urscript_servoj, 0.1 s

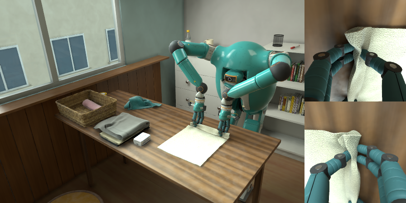R joints 124 41 -127 118 70 -43 -71, 427 -95 779, 20 0 -98, -98 -1 -20, 8, tips 0 -14 146, 12 11 147, -12 10 147. L joints 111 46 -110 115 -110 57 101, 433 84 778, 19 0 -98, 98 0 19, 9, tips 0 16 145, 12 -10 147, -12 -11 147. Torso joints 435. Base. Camera 1610 655 1557, -66 -63 -40, -67 74 -6
servoj([2.1664, 0.7076, -2.2174, 2.0514, 1.2257, -0.7464, -1.2423]) # right
rq_move(240) # right
set_thumb([0.000, -0.014, 0.146]) # right
set_index([0.012, 0.011, 0.147]) # right
set_middle([-0.012, 0.010, 0.147]) # right
servoj([1.9411, 0.7975, -1.9255, 2.0143, -1.9229, 0.9909, 1.7631]) # left
rq_move(236) # left
set_thumb([0.000, 0.016, 0.145]) # left
set_index([0.012, -0.010, 0.147]) # left
set_middle([-0.012, -0.011, 0.147]) # left
set_torso([0.435])
set_base([0.000, 0.000, 0.0000])

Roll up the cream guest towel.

servoj([2.1574, 0.7060, -2.2191, 2.0439, 1.2121, -0.7443, -1.2360]) # right
rq_move(255) # right
set_thumb([0.000, -0.013, 0.145]) # right
set_index([0.012, 0.005, 0.147]) # right
set_middle([-0.012, 0.003, 0.147]) # right
servoj([1.9498, 0.7910, -1.9431, 2.0064, -1.9181, 0.9742, 1.7627]) # left
rq_move(245) # left
set_thumb([0.000, 0.017, 0.145]) # left
set_index([0.012, -0.004, 0.147]) # left
set_middle([-0.012, -0.006, 0.147]) # left
